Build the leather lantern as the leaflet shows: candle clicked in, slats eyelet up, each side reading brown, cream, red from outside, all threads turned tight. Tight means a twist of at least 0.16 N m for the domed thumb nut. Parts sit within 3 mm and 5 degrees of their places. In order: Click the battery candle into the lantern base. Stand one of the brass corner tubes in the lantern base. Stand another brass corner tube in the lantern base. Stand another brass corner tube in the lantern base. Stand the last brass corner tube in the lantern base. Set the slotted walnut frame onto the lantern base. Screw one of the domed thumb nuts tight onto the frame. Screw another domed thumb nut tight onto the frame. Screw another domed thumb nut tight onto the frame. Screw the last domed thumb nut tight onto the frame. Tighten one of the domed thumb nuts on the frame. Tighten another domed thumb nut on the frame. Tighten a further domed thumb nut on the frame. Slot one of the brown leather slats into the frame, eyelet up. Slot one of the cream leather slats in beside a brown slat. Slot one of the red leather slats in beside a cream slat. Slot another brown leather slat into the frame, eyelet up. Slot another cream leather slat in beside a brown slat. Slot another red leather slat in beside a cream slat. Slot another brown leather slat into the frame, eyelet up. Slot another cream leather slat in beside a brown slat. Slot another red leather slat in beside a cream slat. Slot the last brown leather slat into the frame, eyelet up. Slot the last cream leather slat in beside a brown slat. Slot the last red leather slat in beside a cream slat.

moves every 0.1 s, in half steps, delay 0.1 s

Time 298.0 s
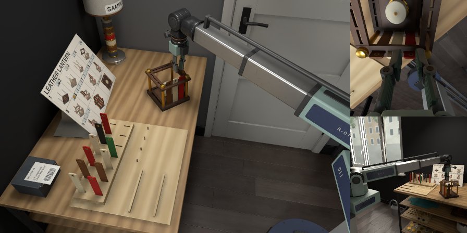C547 R505676489500600500580500560022e525622474

R399496384500472500500
R399498384500472500500
R396500384500472500500
R396500384498472501500
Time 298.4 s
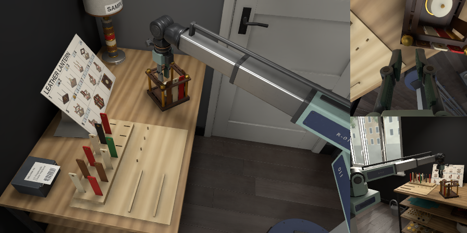C547 R489675471500600501570500571022e510621458

R396500384498472501500
R399500384498472501500
R399500384500472500500
R399500384500472500500
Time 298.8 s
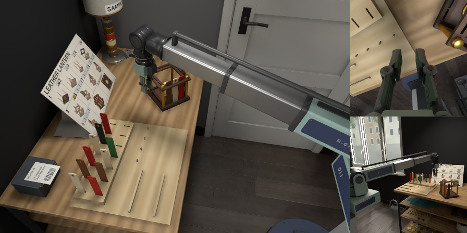C547 R470675450500600500557500582022e491620438

R396500384500472500500
R396498384500472500500
R396498384500472500500
R399498384498472501500
